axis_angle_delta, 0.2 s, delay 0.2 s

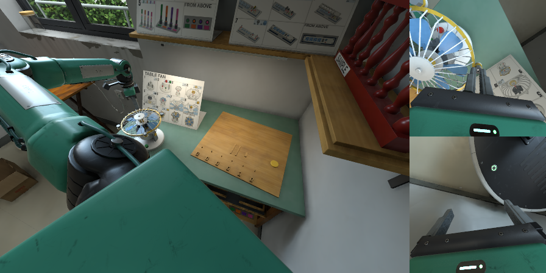R -81 -305 435, 0 1 -100, 64 77 1, 110. L 299 810 970, 1 0 -100, 38 92 1, 9. Base. Head 46 49. Camera 104 59 1470, 46 47 -75, 72 -70 0

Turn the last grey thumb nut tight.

right position: 0.0 0.0 0.0; rotation: 0.31 0.95 -0.04 0.1
left position: 0.0 0.0 -0.5; rotation: 0.00 0.00 1.00 33.2; gripper: 0.9
base: 0.0 0.0 0.0
head: -0.1 0.0
